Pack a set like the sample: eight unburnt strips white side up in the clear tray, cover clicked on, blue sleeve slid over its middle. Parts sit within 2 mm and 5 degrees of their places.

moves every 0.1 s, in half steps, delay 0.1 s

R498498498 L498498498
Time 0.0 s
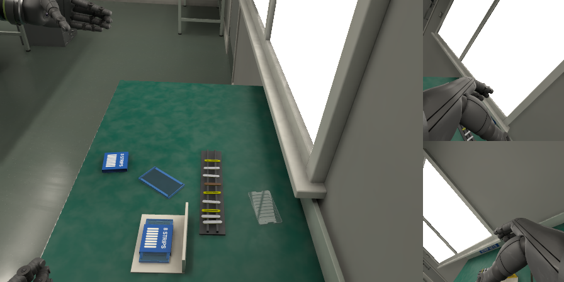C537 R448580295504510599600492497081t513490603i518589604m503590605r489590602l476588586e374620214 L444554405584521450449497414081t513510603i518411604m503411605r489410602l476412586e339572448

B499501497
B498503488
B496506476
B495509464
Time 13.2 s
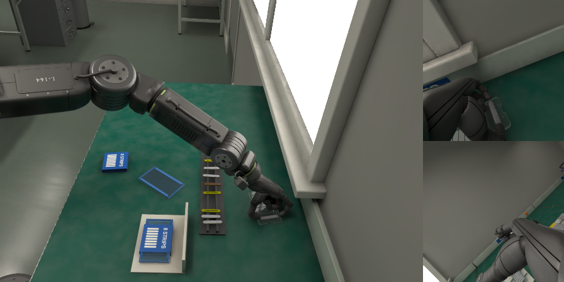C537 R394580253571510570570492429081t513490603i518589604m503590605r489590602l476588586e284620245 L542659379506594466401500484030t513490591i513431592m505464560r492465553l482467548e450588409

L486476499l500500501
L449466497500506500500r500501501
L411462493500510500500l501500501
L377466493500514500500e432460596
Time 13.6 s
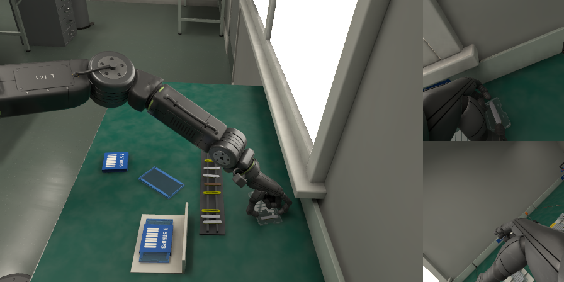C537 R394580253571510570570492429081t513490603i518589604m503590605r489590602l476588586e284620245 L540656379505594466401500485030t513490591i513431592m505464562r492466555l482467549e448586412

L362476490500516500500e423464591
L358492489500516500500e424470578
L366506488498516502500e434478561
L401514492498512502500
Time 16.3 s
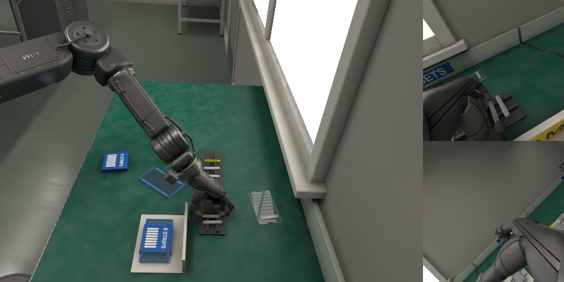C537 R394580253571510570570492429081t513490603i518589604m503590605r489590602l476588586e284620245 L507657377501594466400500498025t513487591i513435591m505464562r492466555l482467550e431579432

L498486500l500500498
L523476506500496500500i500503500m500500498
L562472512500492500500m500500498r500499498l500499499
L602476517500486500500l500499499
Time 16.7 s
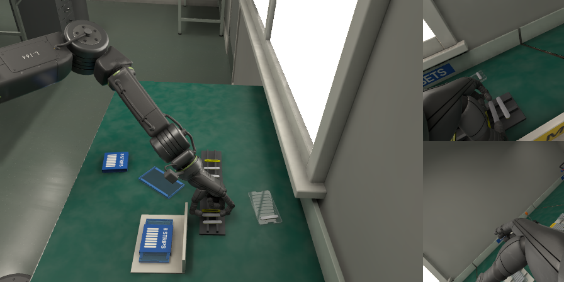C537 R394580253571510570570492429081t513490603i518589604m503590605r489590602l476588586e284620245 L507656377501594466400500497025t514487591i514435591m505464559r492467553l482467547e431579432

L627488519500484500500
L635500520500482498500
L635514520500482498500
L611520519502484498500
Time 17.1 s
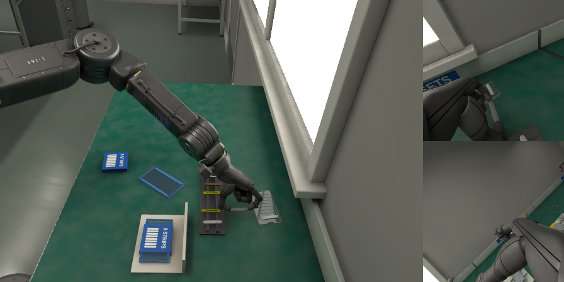C537 R394580253571510570570492429081t513490603i518589604m503590605r489590602l476588586e284620245 L526653380503594466401499490025t514487591i513435592m505464557r492466551l482466546e440581423

L572520513
L535514506502494498500
L512508503
hold
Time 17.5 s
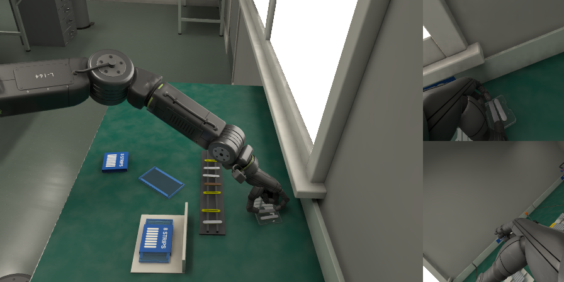C537 R394580252571510570570492429081t513490603i518589604m503590605r489590602l476588586e284620245 L541657382505594466401499483025t514487590i513435592m505464557r492466551l482466546e448587412

hold
hold
hold
hold
L498500500500498498500
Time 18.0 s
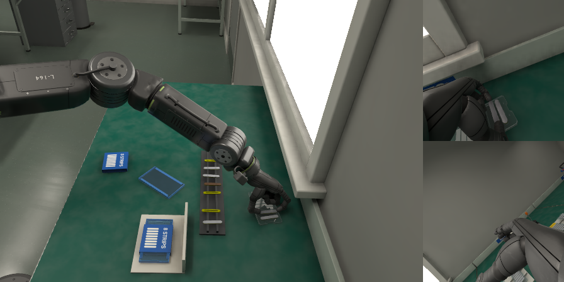C537 R394580253571510570570492429081t513490603i518589604m503590605r489590602l476588586e284620245 L542657382506594467402500482025t514487590i513435592m505464557r492466551l482466546e449587411

L498502498
L498504498
L498504498500498500500
hold
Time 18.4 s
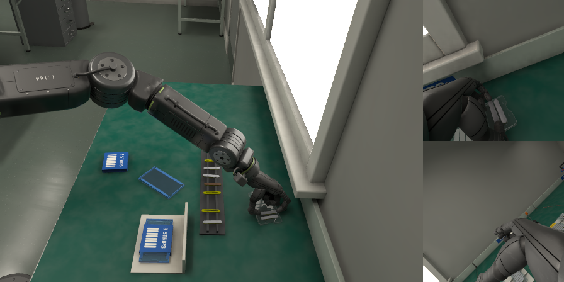C537 R394580253571510570570492429081t513490603i518589604m503590605r489590602l476588586e284620245 L542658382507594467402501482025t514487590i513435592m505464557r492466551l482466546e449587411

Li500502499
L496500500t500499500i500501500
Lt500501500i500499500
Lt499502500
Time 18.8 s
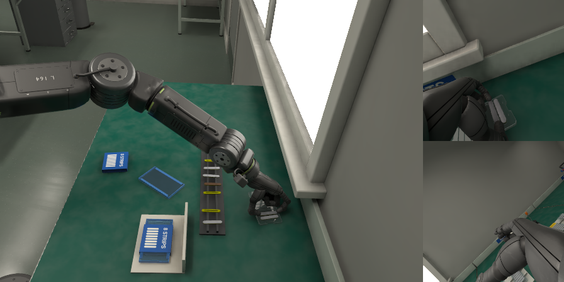C537 R394580253571510570570492429081t513490603i518589604m503590605r489590602l476588586e284620245 L542659382507594467402500481025t514486590i513434592m505464557r492466551l482466546e449588410

Lt500503500i500497500
Li500497500m500500502r500500502l500500501
Lt500502500m500500504l500501502
Lr499500503l500501502
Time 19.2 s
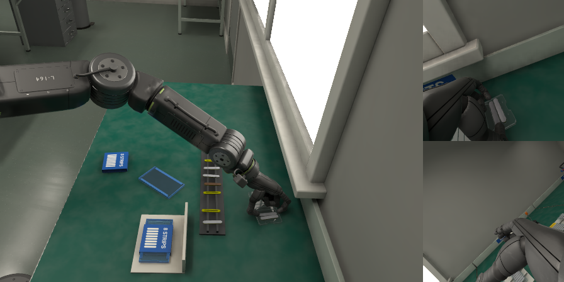C537 R394580253571510570570492429081t513490603i518589604m503590605r489590602l476588586e284620245 L542659382507594467402500481029t513489591i513432592m505464559r492466552l482466547e449588410

L498494500l500501502
L494486499m500500501r500500502
L485474495500502500500m500500501l500500501
L450466487500506500500
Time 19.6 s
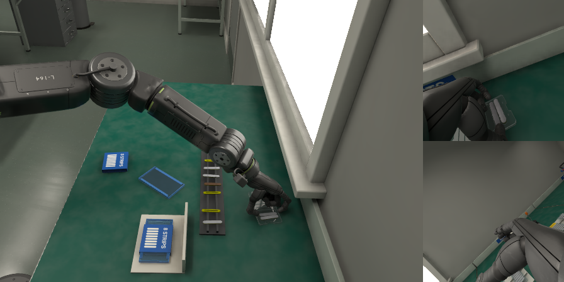C537 R394580253571510570570492429081t513490603i518589604m503590605r489590602l476588586e284620245 L541658382507594467402500481030t513490591i513431592m505464562r492466555l482468549e449587410

L413462479500510500500
L382468472500512500500l501500501e439464585
L368476468498514500500e432468580
L363492464498516500500e435478569
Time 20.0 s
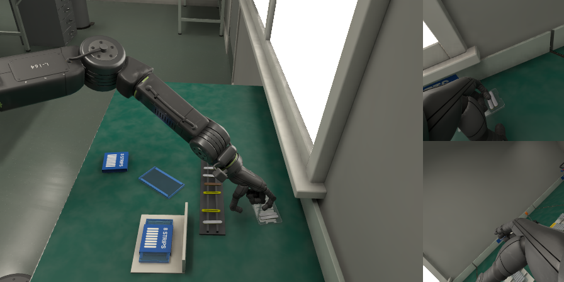C537 R394579253571510570570492429081t513490603i518589604m503590605r489590602l476588586e284620245 L528653379506594467401501486030t513490591i513431592m505464562r492466555l482467550e442582420

L372506465498516500500
L405514474
L442516484
hold
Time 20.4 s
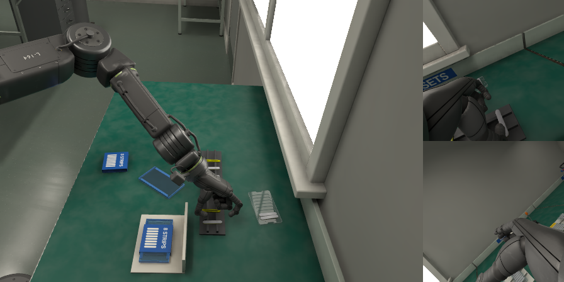C537 R394580253571510570570492429081t513490603i518589604m503590605r489590602l476588586e284620245 L509653373504594466400501493030t513490591i513431592m505464562r492466555l482467550e433580430

L490506499
hold
L496500500
hold
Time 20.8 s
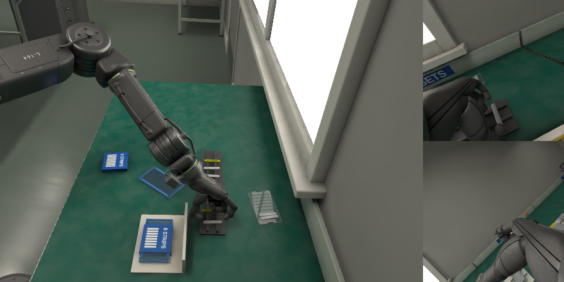C537 R394580253571510570570492429081t513490603i518589604m503590605r489590602l476588586e284620245 L508655373503594466400501493030t513490591i513431592m505464562r492466555l482467550e432580431

hold
L498498500
hold
L498500500
L498504500500502500500
L498510500
L498512500
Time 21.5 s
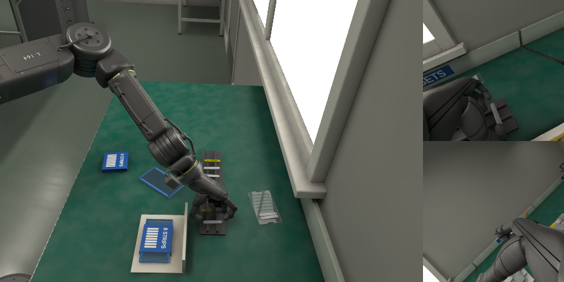C537 R394580253571510570570492429081t513490603i518589604m503590605r489590602l476588586e284620245 L508655373503594466400501494030t513490591i513431592m505464562r492466555l482467550e432580431

L498510500
hold
hold
hold
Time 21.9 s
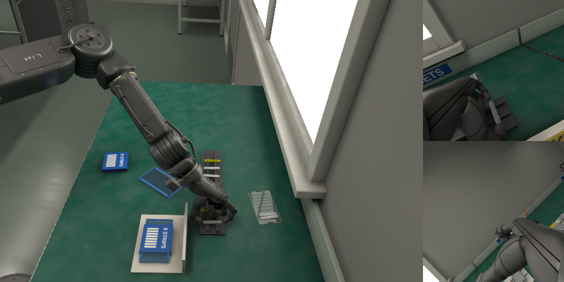C537 R394580253571510570570492429081t513490603i518589604m503590605r489590602l476588586e284620245 L508657373502594466400500494030t513490591i513431592m505464562r492466555l482467550e433580430

Lt500498500i500502500
Lt500495500i500504500
Li500505500
Li500501500
Li500502499m500500499r500500499l500500499
Lm500500498r500500498l500500498
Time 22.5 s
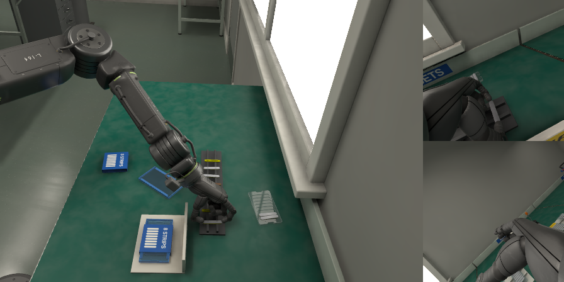C537 R394580253571510570570492429081t513490603i518589604m503590605r489590602l476588586e284620245 L508657373502594466400500494025t513487591i513434592m505464562r492466555l482467550e433580430

L498498500t500498499i500503499m500500497
L498490500r500500498l500500498
L506480503m500500498r500500498
L540472516500496500500m500500498
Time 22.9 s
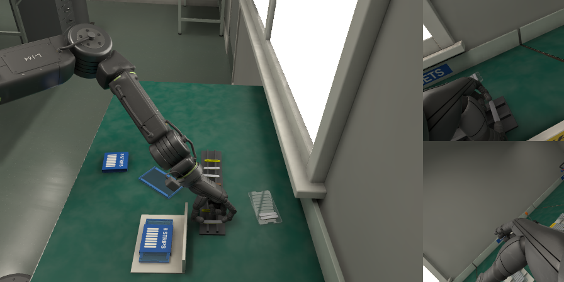C537 R394580253571510570570492429081t513490603i518589604m503590605r489590602l476588586e284620245 L508656373502594466400500494025t513487591i513434591m505464559r492466553l482467548e433580430

L580472530500492500500
L611482541500488500500r500500499l500499499
L625494545500488500500
L630508547500488500500
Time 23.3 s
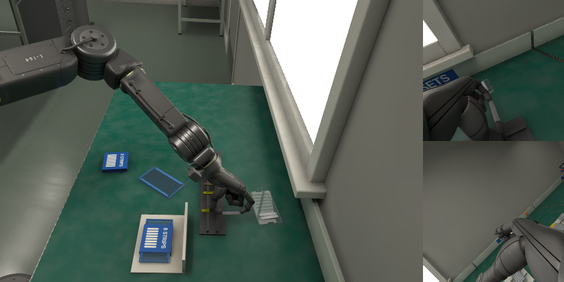C537 R394580253571510570570492429081t513490603i518589604m503590605r489590602l476588586e284620245 L521653378503594466400500490025t513486590i513434591m505464558r492466552l482467547e437580427

L621518544500488498500
L590520533
L554516520502494496500
L523510510
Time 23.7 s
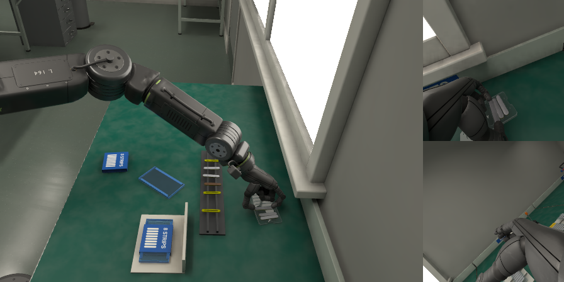C537 R394580253571510570570492429081t513490603i518589604m503590605r489590602l476588586e284620245 L539656384504594465401499485025t513486590i513434591m505464557r492466551l482466546e447585415

L507506505
hold
hold
hold
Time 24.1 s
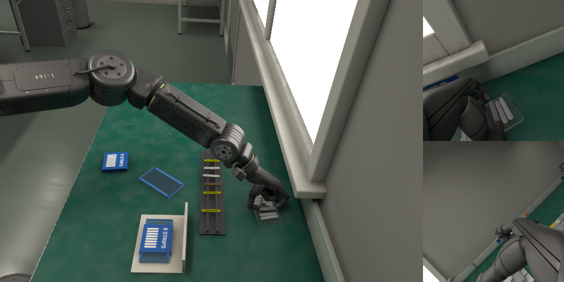C537 R394580253571510570570492429081t513490603i518589604m503590605r489590602l476588586e284620245 L541657385506594466401500484025t513486590i513434591m505464557r492466551l482466546e448587411

hold
L496498500500496500500
L494500499500494500500
L494504499500494500500
L496506500
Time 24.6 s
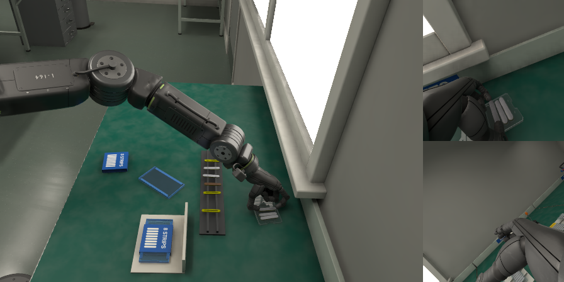C537 R394580253571510570570492429081t513490603i518589604m503590605r489590602l476588586e284620245 L541658385506594467402500482025t513486590i513434591m505464557r492466551l482466546e448587411

hold
Lt500498500i500502500
Lt500499500i500501500
Lt500501500i500499500
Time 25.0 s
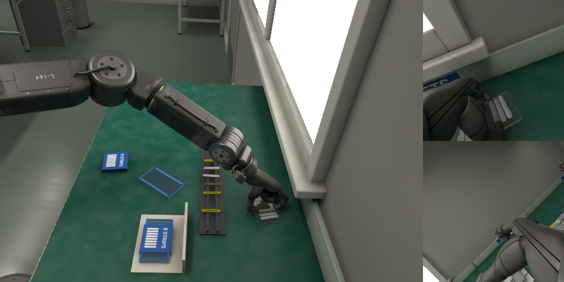C537 R394580253571510570570492429081t513490603i518589604m503590605r489590602l476588586e284620245 L541659385507594467402500481025t513486590i513434591m505464557r492466551l482466546e449587411

Lt499502500i500498500
Lt500503500i500497500
Lt500503500m500500502r500500502l500500501
Lm500500504
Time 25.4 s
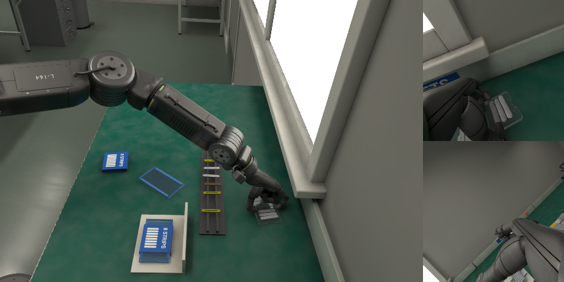C537 R394580253571510570570492429081t513490603i518589604m503590605r489590602l476588586e284620245 L541659385507594467402500481028t513488591i513433592m505464557r492466551l482466546e449587411

Lr500500503l500500501
Ll500500501
L498488500m500500501l500500501
L498482496m500500501r500500501l500501502
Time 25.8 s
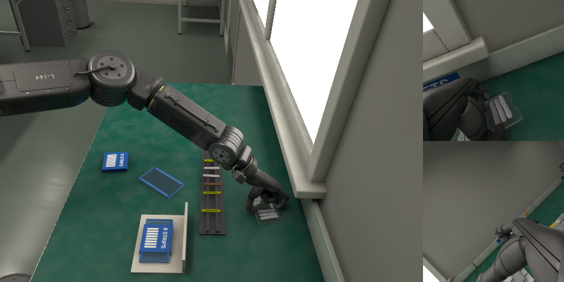C537 R394580253571510570570492429081t513490603i518589604m503590605r489590602l476588586e284620245 L541659385507594467402500481030t513490591i513431591m505464561r492466554l482466548e449587411

L500480480500502500500
L504484463500504500500
L504494465500506500500
L502500480
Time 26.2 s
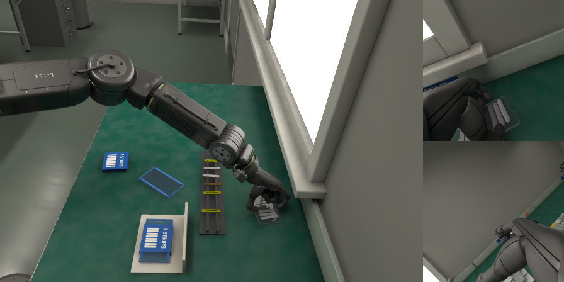C537 R394579253571510570570492429081t513490603i518589604m503590605r489590602l476588586e284620245 L541656382506594467402500482030t513490591i513431591m505464562r492466555l482467549e449587411

hold
hold
hold
hold
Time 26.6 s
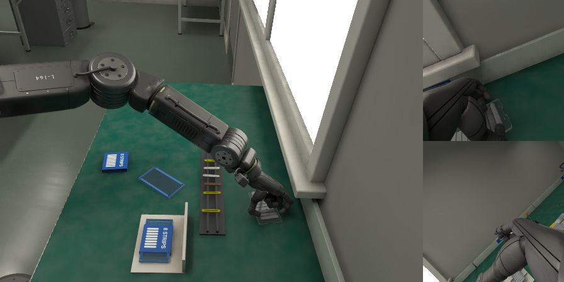C537 R394580253571510570570492429081t513490603i518589604m503590605r489590602l476588586e284620245 L542657380506594467401500484030t513490591i513431591m505464562r492466555l482467549e449587410

L500504500500498500500
L502508500500496500500
L502510502
L500510502
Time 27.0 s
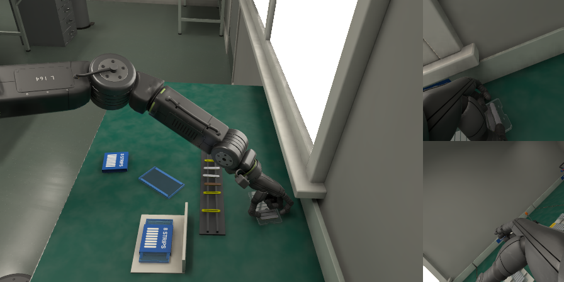C537 R394580253571510570570492429081t513490603i518589604m503590605r489590602l476588586e284620245 L542658379506594466402500482030t513490591i513431591m505464562r492466555l482467550e450588409

hold
hold
hold
Lt500498500i500503500
Lt500495500i500505500
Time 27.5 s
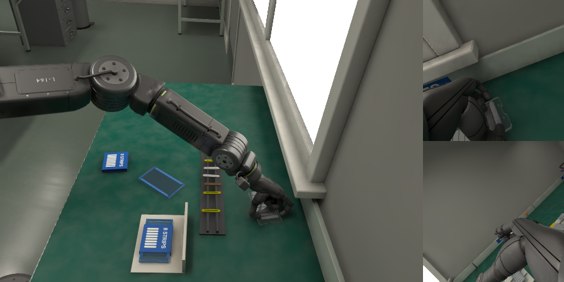C537 R394580253571510570570492429081t513490603i518589604m503590605r489590602l476588586e284620245 L543659380506594467402500482030t513490591i513432591m505464562r492466555l482467550e450588408

Li500505500
Lt500498500i500501500
Lt500498499i500502499m500500499r500500499l501500499
Lm500500498r500500498l501499498
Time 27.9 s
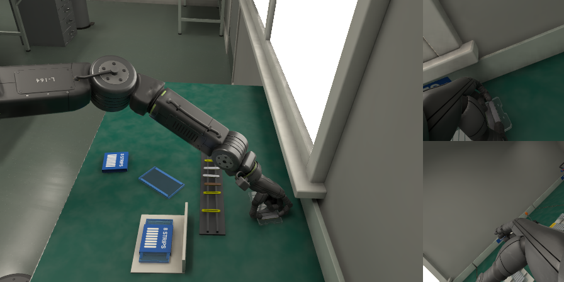C537 R394580253571510570570492429081t513490603i518589604m503590605r489590602l476588586e284620245 L543659380506594467402500482025t513487591i513435592m505464562r492466555l482467549e450588408

Lt500497499m500500497
L496494500r500500498
L496490500i500503500m500500498r500500498l500500499
L496486500t500498500m500500498l500500499
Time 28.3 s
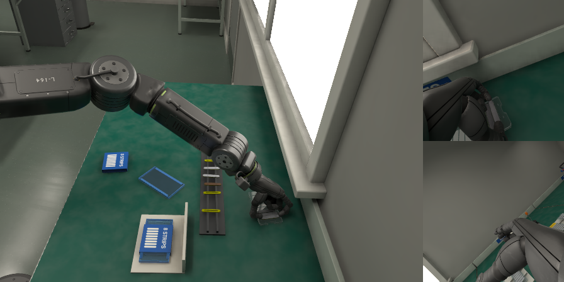C537 R394580253571510570570492429081t513490603i518589604m503590605r489590602l476588586e284620245 L543659380506594467402500482025t513486590i513434591m505464559r492466553l482466548e450588408

L496486498500502500500
L494488499
L494494499
hold
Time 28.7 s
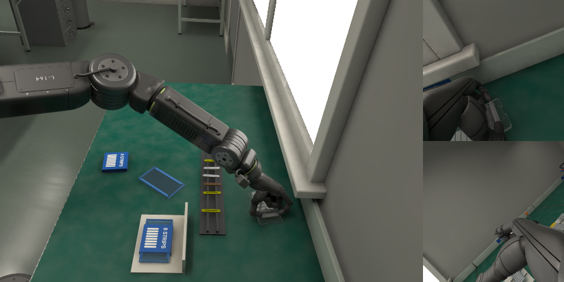C537 R394580253571510570570492429081t513490603i518589604m503590605r489590602l476588586e284620245 L542657380506594467402500483025t513487591i513435592m505464558r492466552l482466547e450588409

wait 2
L498500500
L498502500500498498500
L498504500
L498504500
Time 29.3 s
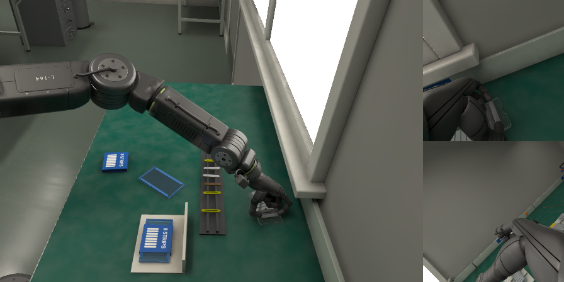C537 R394580253571510570570492429081t513490603i518589604m503590605r489590602l476588586e284620245 L542658380506594467402500482025t513487591i513435592m505464557r492466552l482466547e450587409

hold
hold
Lt500499500i500501500
Lt500501500i500499500
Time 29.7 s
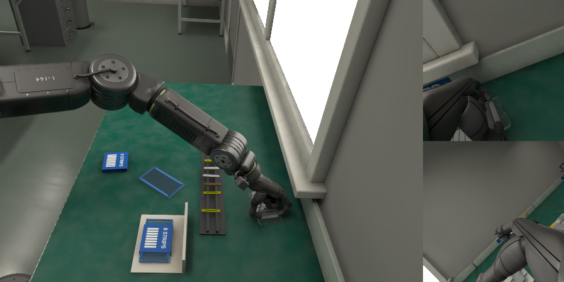C537 R394580253571510570570492429081t513490603i518589604m503590605r489590602l476588586e284620245 L542658379507594466402500482025t513487591i513435592m505464557r492466552l482466547e450588409

Lt499502500i500498500
Lt500503500i500497500
Li500497500m500500502r500500502l500500501
Lm500500504l500501502
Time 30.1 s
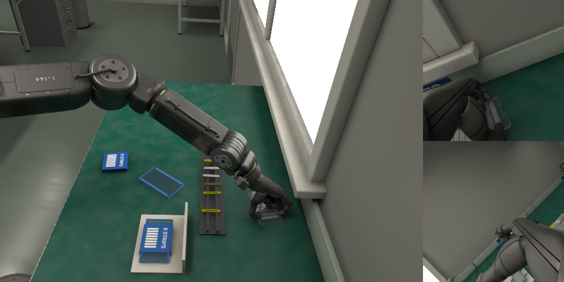C537 R394580253571510570570492429081t513490603i518589604m503590605r489590602l476588586e284620245 L542658380507594467402500482028t512489591i513433592m505464557r492466552l482466547e450588409

Lt500501500l500501502
L496496500r500500502
L494486503m500500501l500500501
L487474509500502500500m500500501l500500501
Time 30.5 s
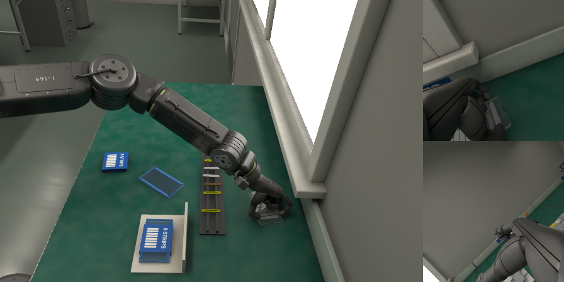C537 R394580253571510570570492429081t513490603i518589604m503590605r489590602l476588586e284620245 L542658380507594467402500482030t513490591i513431592m505464561r492466554l482467549e450588409

L461462532498506500500l500500501
L432458559498512500500e446466582
L408464582500516500500e426464600
L395474593500520500500e412468600
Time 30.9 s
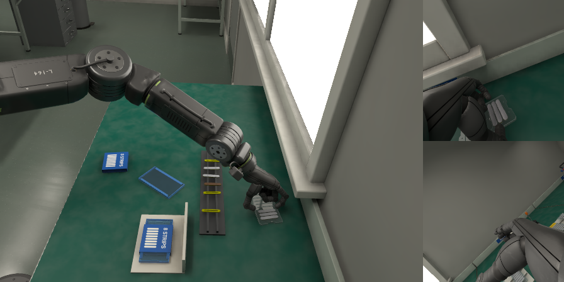C537 R394580252571510570570492429081t513490603i518589604m503590605r489590602l476588586e284620245 L538654384506594466401500484031t513490591i513431592m505464562r492466555l482467550e445584416

L391486594500522500500e407482592
L391494596498522502500
L393506594498520502500
L401516589498520502500
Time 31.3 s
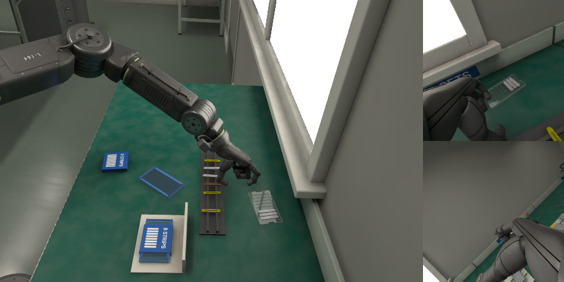C537 R394580253571510570570492429081t513490603i518589604m503590605r489590602l476588586e284620245 L521651399503594466400501496031t513490591i513431592m505464562r492466555l482467550e430580432

L424522564
L454522537500510500500
L479514514
L492508505
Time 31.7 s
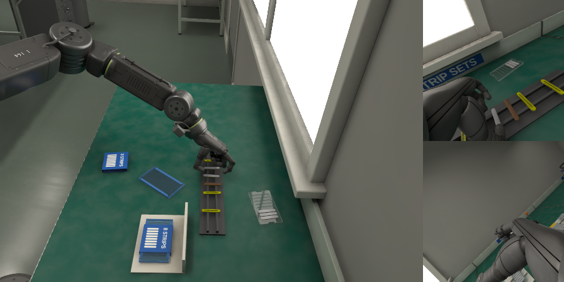C537 R394579253571510570570492429081t513490603i518589604m503590605r489590602l476588586e284620245 L508653411499594465400501504031t513490591i513431592m505464562r492466555l482467550e418584441

hold
hold
hold
hold
hold
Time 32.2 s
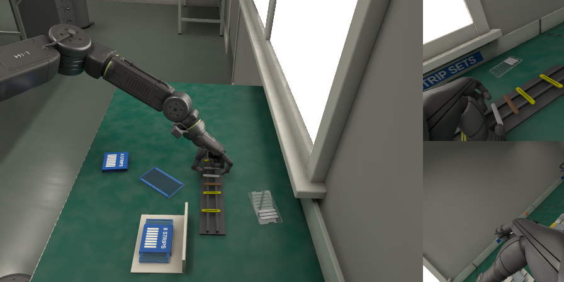C537 R394580253571510570570492429081t513490603i518589604m503590605r489590602l476588586e284620245 L507655412499594466400501505031t513490591i513431592m505464562r492466555l482467550e417584441

L498502498
L496508498
L496510498
L496510500
L498506500
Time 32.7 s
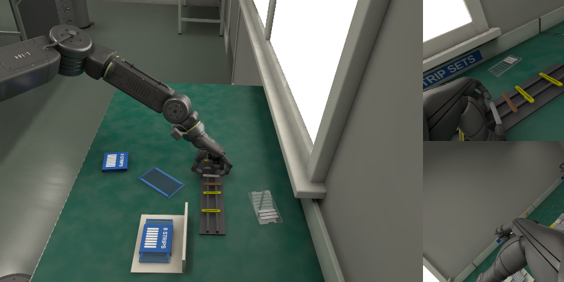C537 R394580253571510570570492429081t513490603i518589604m503590605r489590602l476588586e284620245 L507656412499594466400501505031t513490591i513431592m505464562r492466555l482467550e417585441

hold
L498500500500500502500
hold
Lt501495500i500504500
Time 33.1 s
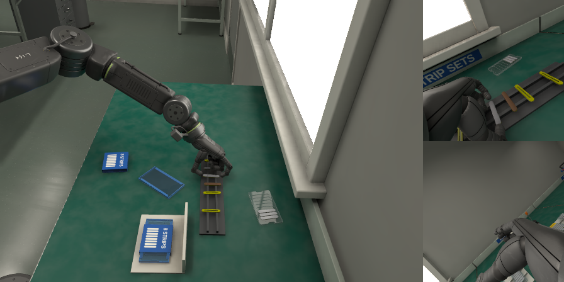C537 R394580253571510570570492429081t513490603i518589604m503590605r489590602l476588586e284620245 L507657412498594466400500505031t513490591i513431592m505464562r492466555l482467550e418585441

hold
Li500505500
Lt500499499i500501499
Lt499499499i500502499m500500499r499500499l500500499
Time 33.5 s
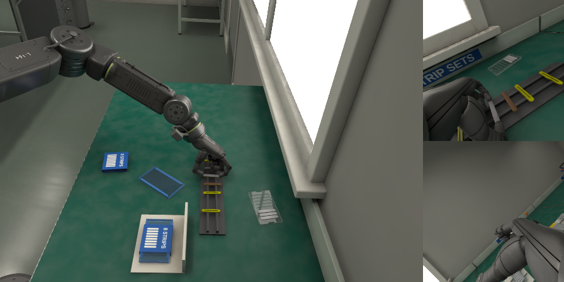C537 R394580253571510570570492429081t513490603i518589604m503590605r489590602l476588586e284620245 L507657412498594466400500505025t514487591i513435592m505464562r492466555l482467550e418585440

Lm500500497r499500498l501500498
L498494500t500498500i500503500r500500497
L498486500m500500497l500499498
L513478489500496498500r500499498
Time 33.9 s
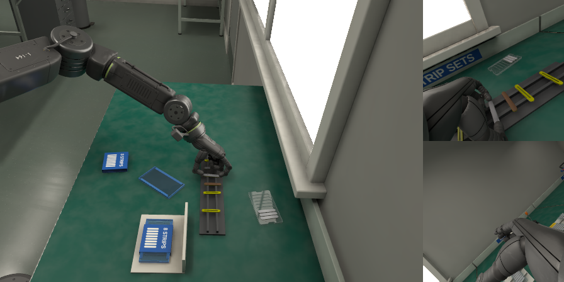C537 R394580253571510570570492429081t513490603i518589604m503590605r489590602l476588586e284620245 L507657412498594466400500505025t513487591i513435592m505464559r492466553l482467548e418585440

L543468467500490498500l500499499
L573472446500486500500
L593480430500482500500
L602494423500480500500
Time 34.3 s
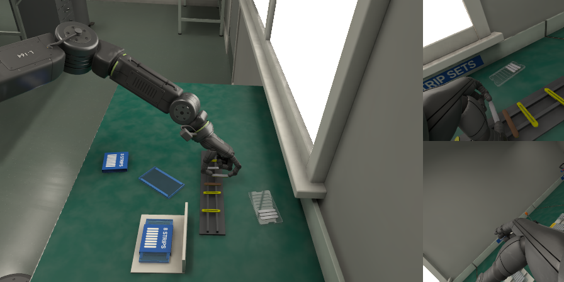C537 R394579253571510570570492429081t513490603i518589604m503590605r489590602l476588586e284620245 L515652406500594466400500500025t513487591i513435592m505464558r492465551l482466547e423582438

L606502420500478498500
L602510423500478498500
L599520429500480498500
L579524443500484498500
